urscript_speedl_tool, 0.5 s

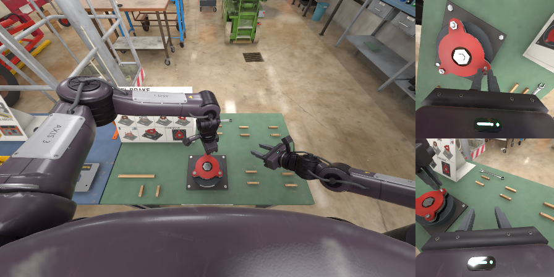R 224 572 308, -50 59 64, 79 0 61, 46. L -1 601 316, 0 100 0, -36 0 93, 12. Base. Head 0 57. Camera 708, 0 84 54, 100 0 0

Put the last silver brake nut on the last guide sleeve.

speedl(in_tool([0.000, 0.000, 0.000, 0.00, 0.00, 0.00]), a=5) # right
rq_move(148) # right
speedl(in_tool([0.001, 0.003, 0.009, 0.00, 0.00, 0.00]), a=5) # left
rq_move(255) # left
set_base([0.000, 0.000, 0.000])
set_head([0.00, 0.00])
